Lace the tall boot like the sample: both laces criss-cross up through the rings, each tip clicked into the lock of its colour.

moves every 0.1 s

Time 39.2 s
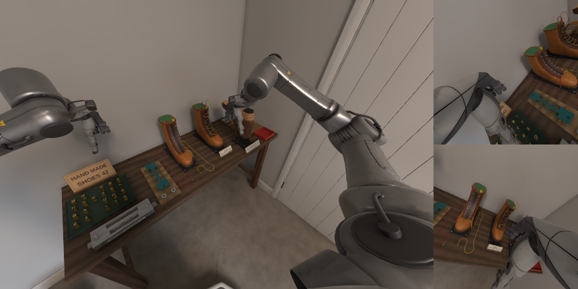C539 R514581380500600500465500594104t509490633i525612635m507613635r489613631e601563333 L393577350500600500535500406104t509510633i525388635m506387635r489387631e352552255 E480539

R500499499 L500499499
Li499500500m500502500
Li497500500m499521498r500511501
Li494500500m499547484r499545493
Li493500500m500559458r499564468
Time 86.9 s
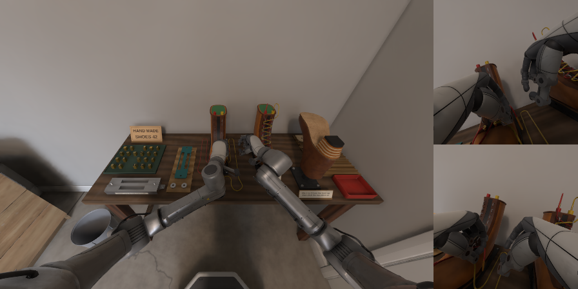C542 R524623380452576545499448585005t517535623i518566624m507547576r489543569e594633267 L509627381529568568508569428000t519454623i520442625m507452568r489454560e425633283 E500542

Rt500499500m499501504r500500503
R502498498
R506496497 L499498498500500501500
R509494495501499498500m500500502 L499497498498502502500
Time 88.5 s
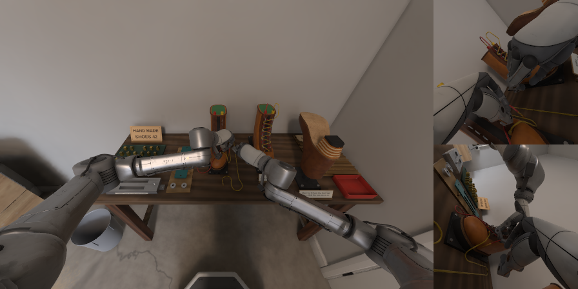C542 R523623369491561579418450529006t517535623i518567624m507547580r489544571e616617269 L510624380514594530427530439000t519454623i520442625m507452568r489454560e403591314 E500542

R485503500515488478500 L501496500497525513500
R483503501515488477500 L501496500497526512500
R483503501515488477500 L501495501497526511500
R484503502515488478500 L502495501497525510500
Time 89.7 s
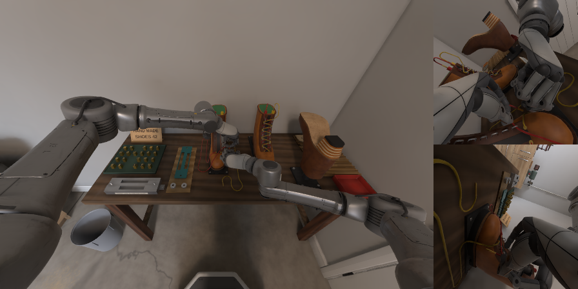C542 R512625371491531595400500491006t517535623i518567624m507547580r489544571e617603286 L511622380500598517400501496000t519454623i520442625m507452568r489454560e413550328 E500542

hold
R498503504
R496507510501499501500
R496508513502499501500
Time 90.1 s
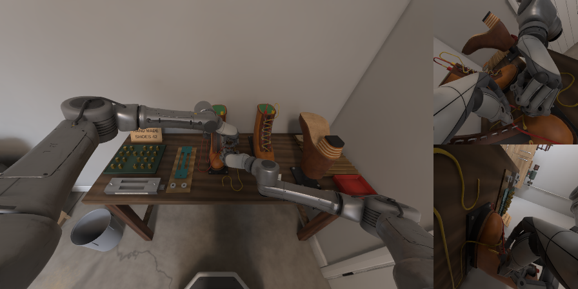C542 R511627374490530595400499490006t517535623i518567624m507547580r489544571e615605286 L511622380500598517400501496000t519454623i520442625m507452568r489454560e413550328 E500542

R497506513502500501500
R497504510
R498502507
hold
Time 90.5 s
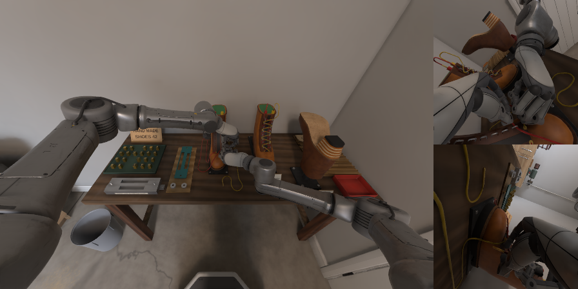C542 R510629378490529595400499490006t517535623i518567624m507547580r489544571e612608286 L511622380500598517400501496000t519454623i520442625m507452568r489454560e413550328 E500542

hold
Rt500502500i500497500
Rt501506500i501494500
hold
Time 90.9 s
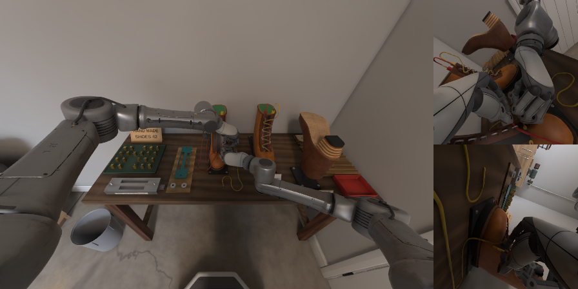C542 R510629379490529595400499490003t517537623i518565624m507547580r489544571e611608286 L511622380500598517400501496000t519454623i520442625m507452568r489454560e413550328 E500542

Rt501506500i501494500
Rt501506500i500494500
Rt501506500i500494499
Rt501504499i501496498
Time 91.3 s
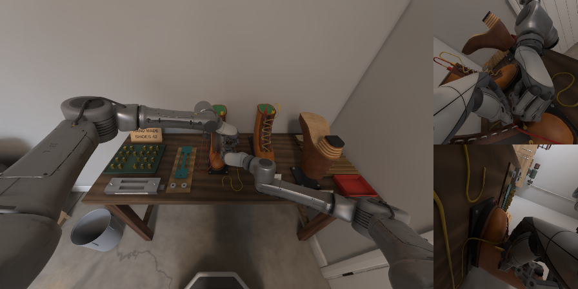C542 R510629379490529595400499490000t518543624i519560625m507547580r489544571e612608286 L511622380500598517400501496000t519454623i520442625m507452568r489454560e413550328 E500542

Rt501507497i502493496m500500497r500500497
Rt501507497
Ri501492497m500500496r500500497
Rm500500497r500500497
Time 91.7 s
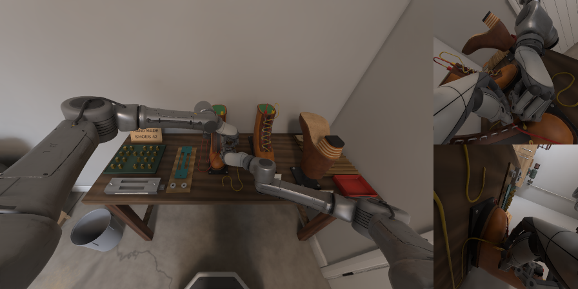C542 R510629379490529595400499490000t518543623i520559625m507547576r489544568e612608286 L511622380500598517400501496000t519454623i520442625m507452568r489454560e413550328 E500542

Rm500500497r500500497
Rm500500497r500500497
Ri501492496m500500497r500501497 Lt501492496
Rm500500497r500501497 Lt501496497i501505496m500500503r500501503
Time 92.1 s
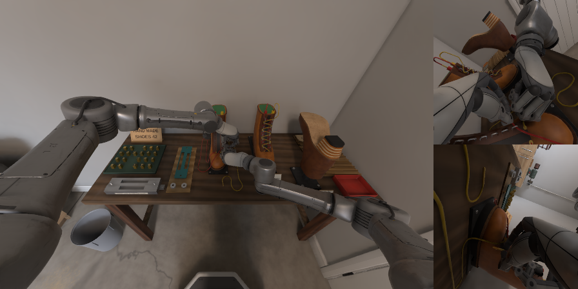C542 R510629379490529595400499490000t518543623i519559625m507547573r489544564e612608286 L511622380500598517400501496000t519454623i520442625m507452568r489454560e413550328 E500542

Rt501508497m500500497 Lt499504499i499497498m500501506r500501506
Rt501508497m500501497r500501498 Lt499509499i499492499m500501511r500503510
Rt501508497 Lt499510500i499491500r500502509
Lt499508500
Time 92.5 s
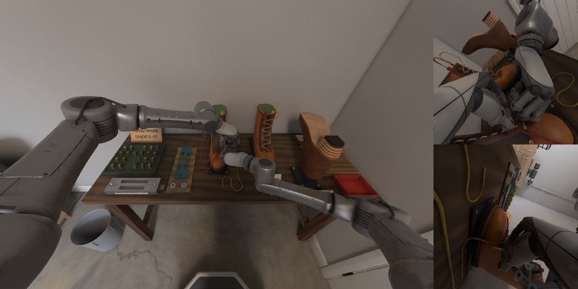C542 R510629379490529595400499490000t518543623i519559625m507548569r489546562e612608286 L511622380500598517400501496003t517463622i519434624m507453578r489457570e413550328 E500542

Rt501508497m500501499r500501499 Lt500503500i500498500m500500502
Rt501508497 Lm500500502
L499498498
Rm500500499r500500499 L498494498
R499498499 L495490498501500498500
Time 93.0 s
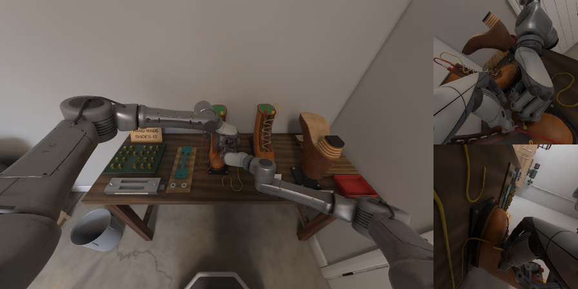C542 R510629379490529595400499490000t518543623i519559625m507549568r489546561e611608286 L511621380500598517400501496006t517465622i519433624m507453580r489457572e413550328 E500542

R499496499498504502500 L490487499502498489500
R499493499496509505500 L484486501503495480500
R497488498492515508500e490504506 L478490503503489475500
R496485498489519510500e486504509 L476495503502485473500
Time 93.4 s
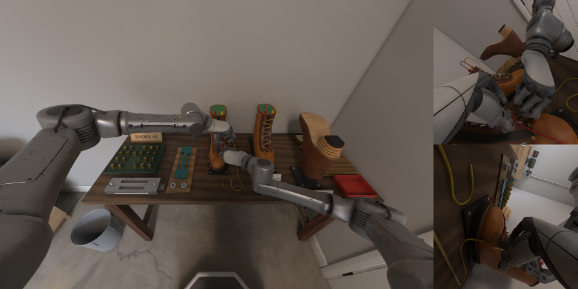C542 R511626379500535594400491503000t518543623i519559625m507549568r489546560e610609287 L506616381522595522404525488006t517465622i519433624m507453580r489457572e398555322 E500542

R497485498488521513500e480510508 L477498501501483474500
R498486498488522515500e475516505 L478500499499481476500
R498488498489522517500e470521502 L478500497497479480500
R497489499490522519500 L478499496496478484500
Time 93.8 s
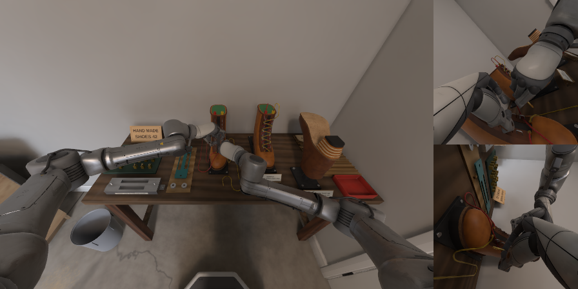C542 R511622378518553583410474536000t518543623i519559625m507549568r489546560e601615289 L498615382545584530424553463006t517465622i519433624m507453580r489457572e385586306 E500542

R497492500491522521500 L479500497493478488500
R496494500493522523500 L480502498488478490500
R495495501495522524500 L482503498484478492500
R495497502497523526500 L483504499480478494500
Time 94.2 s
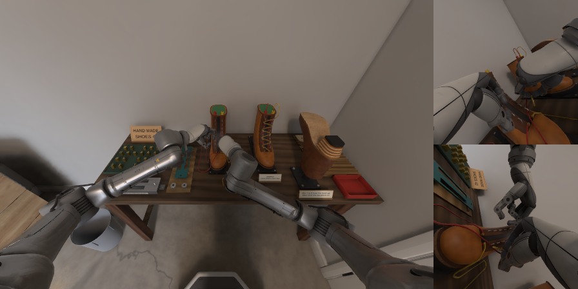C542 R509620378521567571434457561000t518543623i519559625m507549568r489546560e584627285 L490615382547582532446556437006t517465622i519433624m507453580r489457572e388609293 E500542

R494497503499523527500e451524485 L485504500476480494500
R494497502500524528500e452518487 L486504500473482494500
R493496502502524528500e462509495 L486504500471485494500
R492496501503524527500e474500505 L487504501470487493500
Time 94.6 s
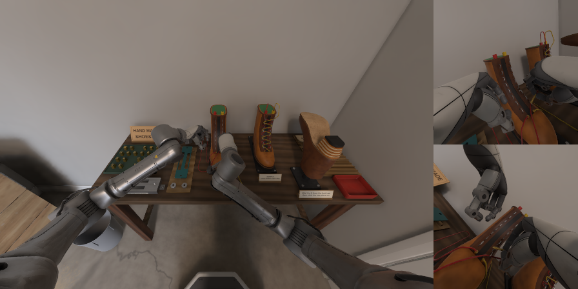C542 R506619379514577562480441578000t518543623i519559625m507549568r489546560e565635280 L483617381549586514471531409006t517465622i519433624m507453580r489457572e391611293 E500542

R492499503503520522500e483495511 L491504503472493493500
R493502505501514515500e487493512 L496504504476498494500
R496504506500508508500e495493511 L501502502486500497500
R497504504e501494509 L503501501
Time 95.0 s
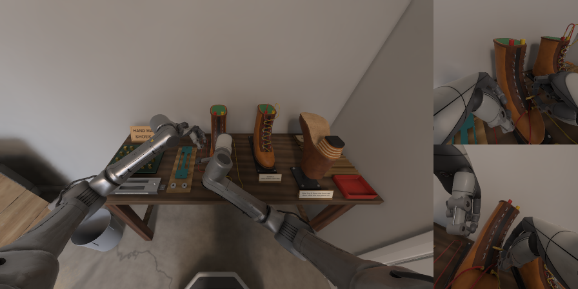C542 R503620381508578562518438577000t518543623i519559625m507549568r489546560e560632284 L480619381557581486481496402006t517465622i519433624m507453580r489457572e392605298 E500542

R499502501e502497505 L503500500
Re501499502
hold
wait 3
R502499500 L502499499
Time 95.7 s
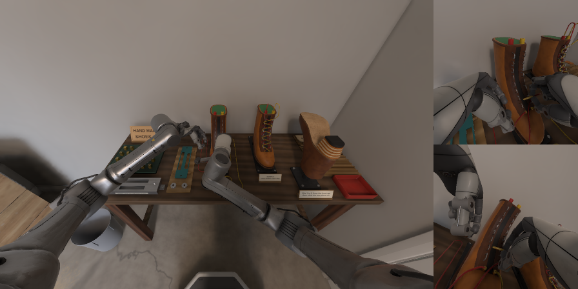C542 R502621381508578561519438576000t518543623i519559625m507549568r489546560e561632285 L481620382557581485481495402006t517465622i519433624m507453580r489457572e392605299 E500542

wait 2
R501499499
hold
R501500499
R500501501500501498500e501496506
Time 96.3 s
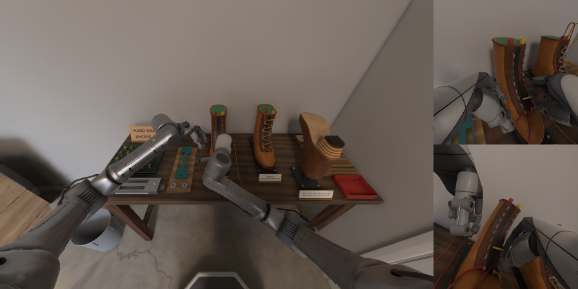C542 R503621382508579561519438576000t518543623i519559625m507549568r489546560e561632285 L481620382557581485481495402006t517465622i519433624m507453580r489457572e392605299 E500542

R498502503501502495500e501492511
R496503505501502493500e501490514 L501500499501500500500
R496505506501500495500e501491512 L502501500503500500500
R496504505500497501500e505496506 L503502501506500500500
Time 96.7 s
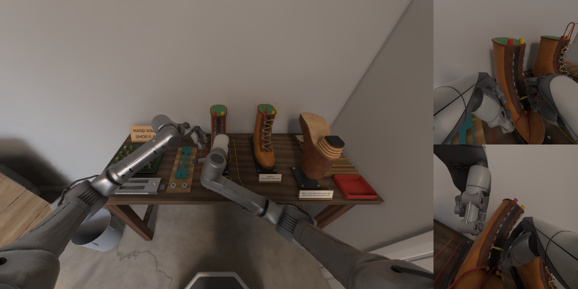C542 R502623384515577562516436575000t518543623i519559625m507549568r489546560e562628290 L481620382557581486481496402006t517465622i519433624m507453580r489457572e393606299 E500542

R496504503499494507500 L504503502508500500500
R494504503499492510500 L504504503509500500500
R493505503499492511500 L503505503509500500500
R493502502499493509500 L503505502509500500500
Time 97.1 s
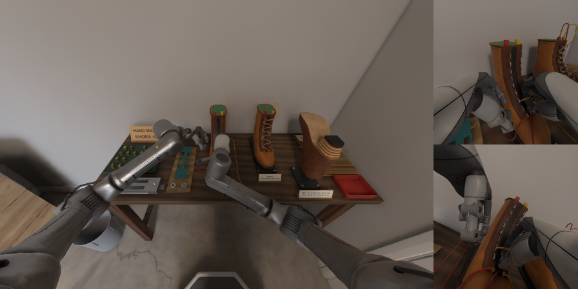C542 R499625386500579562516439578000t519546622i520556624m507549568r489546560e565629289 L483622384556583497481509402006t517465622i519433624m507453580r489457572e394610296 E500542

R496500501500495507500t500505498 L505504502510500500500
R497500500500497505500i501494497 L505503501508499500500
R498501500500498503500 L503502501506499500500
L501501500
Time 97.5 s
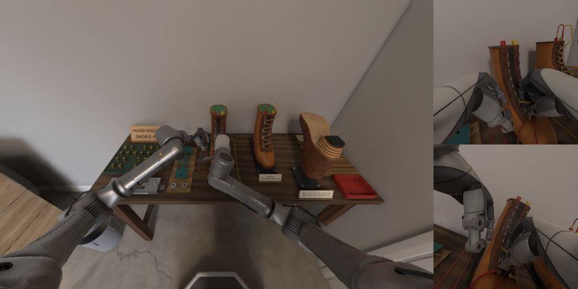C542 R497625387491579561516441579000t519545622i519557624m507549568r489546560e566629288 L484623385556582507481520404006t517465622i519433624m507453580r489457572e395614293 E500542

hold
Rt500503499i501496498
Rt501502499i501497498m500500502r500499502
R500499499i501498498m500499504r500499503 L501499499
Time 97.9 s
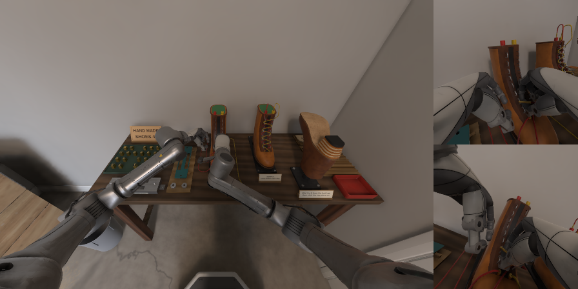C542 R497625387490578561516441579000t519545622i520557624m507549568r489546560e566629288 L484624386556582507482521404006t517465622i519433624m507453580r489457572e396614293 E500542

Rm500499504r500499504
Rt500502499m500499503 L501499499502502499500
Ri500497499m500500502 L502498499507506497500
L504498498512511494500
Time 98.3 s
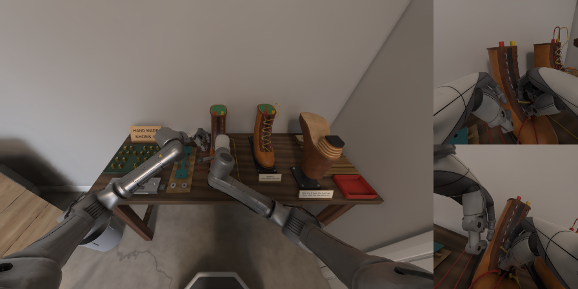C542 R497625387490579561516441579000t519545622i520558624m507547572r489545564e566629288 L484624386558581508480523405006t517465622i519433624m507453580r489457572e395615292 E500542

Rm500500501r500500501 L506498497517516491500
L506498497519517490500
L504497498516513492500
L502497498511509494500
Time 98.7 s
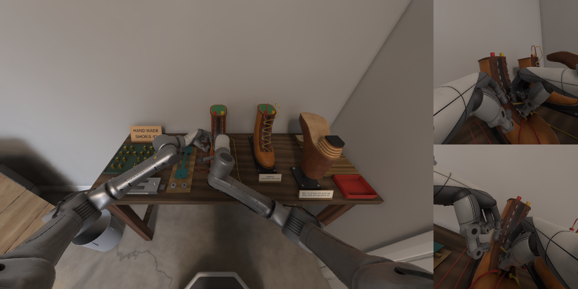C542 R497625387490578561516441579000t519545622i520558624m507547573r489545565e566629288 L487623385569572512464548420006t517465622i519433624m507453580r489457572e388610291 E500542

L504497497509508495500
Rt500501499 L505499499508507495500e481448526
L504499501508506496500e484427537
Ri500498498 L501499501510508495500e496423541
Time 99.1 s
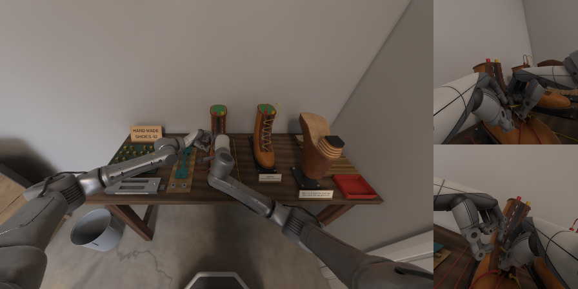C542 R497626387490578561516440579000t519544622i520557624m507547573r489545565e567629288 L490623385576564514460563433006t517465622i519433624m507453580r489457572e381592300 E500542

L503498498513512493500
Ri501498499 L507499494511513494500
R500499499 L511502494506508497500
L511503496
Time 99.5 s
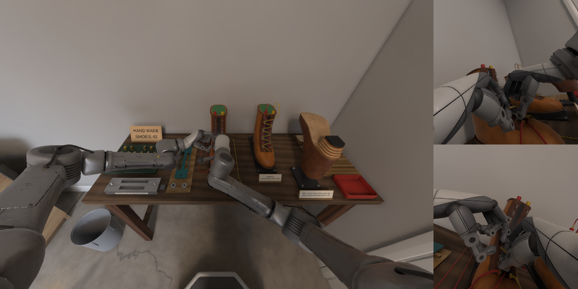C542 R497626386490579561516441579000t519544621i520558623m507547573r489545565e566629288 L492622384582556512457575449006t517465622i519433624m507453580r489457572e385577310 E500542

Ri500498499 L507502498
L504501498t501496500i500504500
Rt500503499i500496498r500500499 Lt501495500i500505500
Rm500500499 Lt501495500i500505500
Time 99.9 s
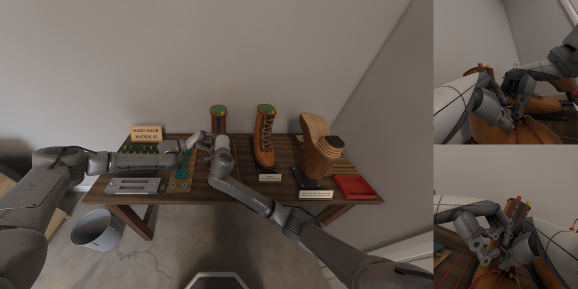C542 R497626386490579561516441579000t519545621i520557623m507547573r489545565e566629288 L494623384582555511457575450001t518462622i519436624m507453580r489457572e386578310 E500542

Ri501496498m500500498r500500498 Lt501495500i501505500
Rt500501500i500498499m500500499r500500499 L501499499t501495500i501505500
Rr500499500 Lt501495500i501505500
Ri500499499m500500501r500500501 Lt500499499i500501499
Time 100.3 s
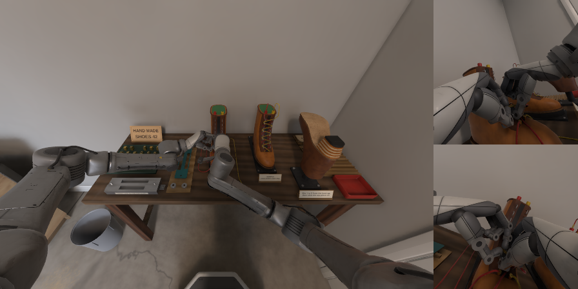C542 R497626386490578561516441579000t519544622i519557623m507547572r489545564e566629288 L494623384582556511457575450000t518458623i520441625m507453580r489457572e386578311 E500542

Lt500495498i500505497m500500498r500500498
Rm500500501r500500501 Lt501490495i501509494m500500496r500500497
Rm500500501 Lt501488495i502510494r500500497
Lt501488495m500500497r500500497
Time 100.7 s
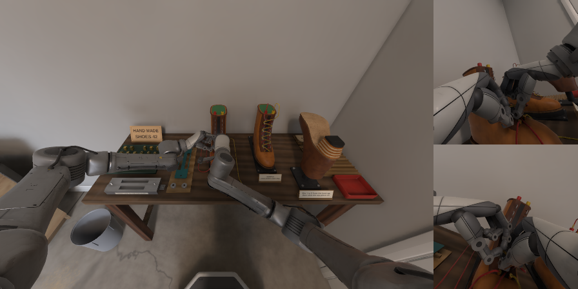C542 R497626386490578561516441579000t519544622i520558623m507547573r489545565e566629288 L494624384582556511457575449000t518458622i520444622m507453577r489457569e386578311 E500542

Rt501502499i501497499 Lt501487495i501507497m500500497r500500497
Rt501505498i501494497 Lt501487495m500500497r500500497
Rt501506498m500501498r500501498 Lt501487495m500500497r500500497
Ri501494498m500500497r500501497 Lt501488495m500500497r500499497
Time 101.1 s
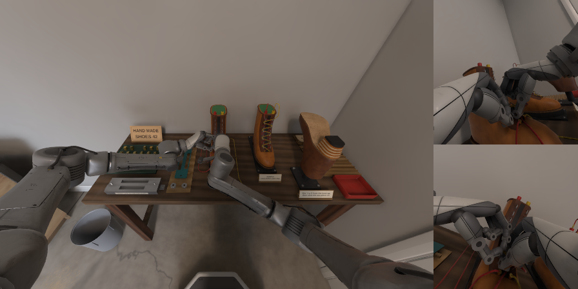C542 R497626386490578561516440579000t519545622i520557623m507547573r489545565e566629288 L494624384582556511457575449000t518457623i520444623m507453574r489457565e386578310 E500542

Rm500500497 Lt501488495m500500497r500499497
Rm500500497r500501497 Lt501488495m500500497r500499497
Rt501506498i501494497 Lt501488494m500500497
Ri500494497m500501498 Lt501488494m500499497r500499498
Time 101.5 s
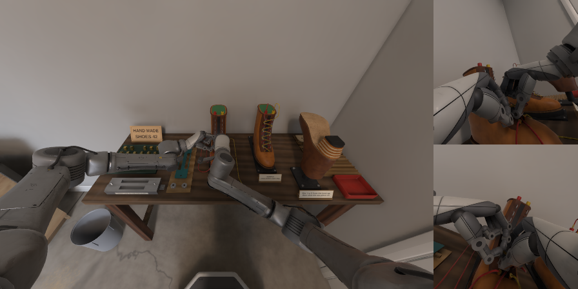C542 R497626386490578561516440579000t519545622i520556624m507548569r489546561e566629288 L494624384582556511457575449000t518457623i520444623m507453570r489455562e386578310 E500542

Lt501488494
Lt501488495r500498499
Ri501494497 Lt501488495
Lt501488495
Lt501488494
Lt501488494
Lt501488494
Lt501488494
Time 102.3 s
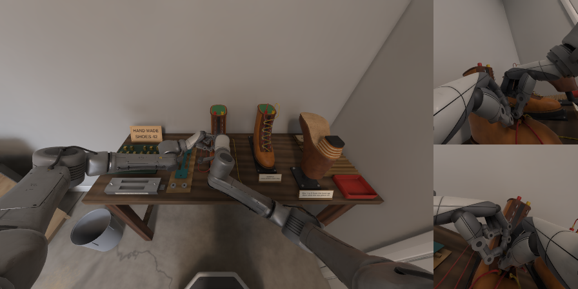C542 R497626386490578561516440579000t519545622i520556624m507548568r489546560e566629288 L494624384582556511457575449000t518457622i520444623m507452568r489453560e386578310 E500542

Lt501488494
Lt501488494
Rt500504499i501496498m500500501r500500501 Lt501488494
Rt500498500i500503499m500498504r500498505 Lt501488494
Rt499492500i499508500m500497508r500497508 Lt501488494
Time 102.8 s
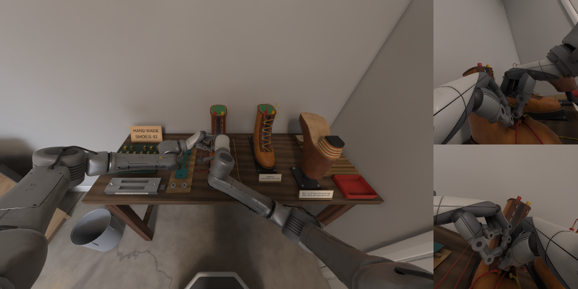C542 R497626386490578561516440579000t519545622i520556624m507548568r489546561e566629288 L494624384582556511457575449000t518457622i520444623m507452568r489453560e386578311 E500542

Rt499491500i499509500m500499507r500499506 Lt501488494
Rt498490501r500499506 Lt501488494
Rt499492500m500500502r500500504 Lt501488494
Rt499494500m499500502 Lt501487495
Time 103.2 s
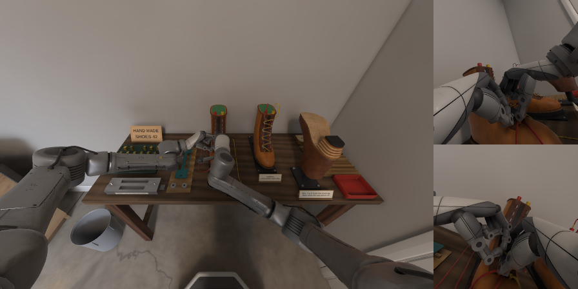C542 R497626387490578561516440579003t517537622i519566624m507547576r489544569e566629288 L494624384582556511457575449000t518457622i520444623m507452568r489453560e386578310 E500542

Rt499495500m499500502 Lt501487495
R502499499m500500502 Lt501487494
R503499498t500498501m500500502 L500497499t501488494
R505498497501499500500m500501502 L500496498499499502500t501488494
